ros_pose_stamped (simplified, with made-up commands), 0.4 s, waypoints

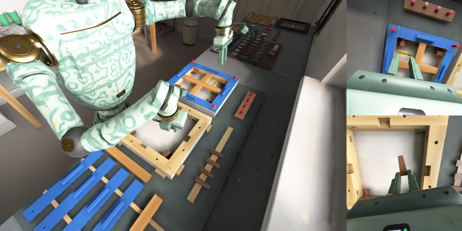R 519 -59 78, -4 24 -97, 97 23 2, 19. L 522 367 163, 22 0 -98, -1 -100 0, 26. Base. Camera 720 -350 562, -36 54 -76, 82 57 1
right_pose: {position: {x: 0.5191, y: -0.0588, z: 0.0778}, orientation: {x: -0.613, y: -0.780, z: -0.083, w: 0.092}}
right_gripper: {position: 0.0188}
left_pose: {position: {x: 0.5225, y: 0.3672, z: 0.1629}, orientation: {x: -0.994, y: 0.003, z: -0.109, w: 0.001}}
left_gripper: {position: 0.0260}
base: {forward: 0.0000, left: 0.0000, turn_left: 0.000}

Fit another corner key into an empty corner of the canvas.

right_pose: {position: {x: 0.4511, y: -0.0009, z: 0.0777}, orientation: {x: -0.274, y: -0.954, z: -0.037, w: 0.117}}
right_gripper: {position: 0.0003}
left_pose: {position: {x: 0.5226, y: 0.3673, z: 0.1631}, orientation: {x: -0.994, y: 0.003, z: -0.109, w: 0.000}}
base: {forward: 0.0000, left: -0.0001, turn_left: 0.000}
